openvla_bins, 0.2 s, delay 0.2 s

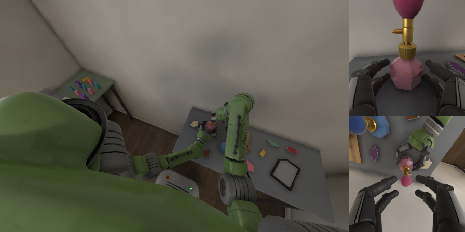R 262 13 691, 3 23 97, -100 -7 4, 38, tips 18 -28 146, 18 26 146, -18 26 146, -18 -28 146. L 265 79 866, 57 -56 60, 81 50 -31, 76, tips 19 46 146, 18 -45 147, -18 -46 147, -18 45 147. Base. Camera 817, 0 -52 -85

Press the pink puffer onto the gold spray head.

127 130 124 128 128 128 89 128 128 128 128 128 128 128 128 128 128 128 128 113 141 108 128 128 128 179 128 127 129 128 128 128 128 128 128 128 128 128 128 128 128
